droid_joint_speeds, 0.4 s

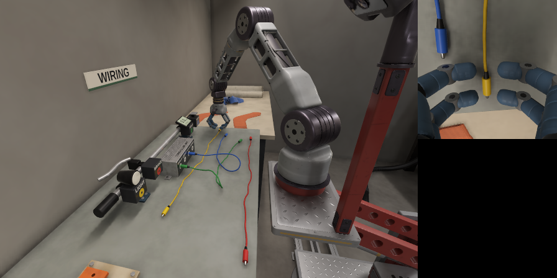R joints 51 39 99 1 43 -46, 657 -446 26, 0 1 -100, 100 -9 0, 22, tips 18 -19 131, 18 19 131, -18 19 131, -18 -19 131. Torso joints 387. Base. Camera 452 629 469, 22 -88 -42, -97 -22 -3

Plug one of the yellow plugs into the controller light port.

[0.00, 0.10, 0.01, 0.00, -0.11, 0.00, 0.83, 0.000, 0.000, 0.000, 0.000, 0.000, 0.000, 0.000, 0.000, 0.000, 0.000, 0.000, 0.000, 0.000, 0.000, 0.000, 0.000]
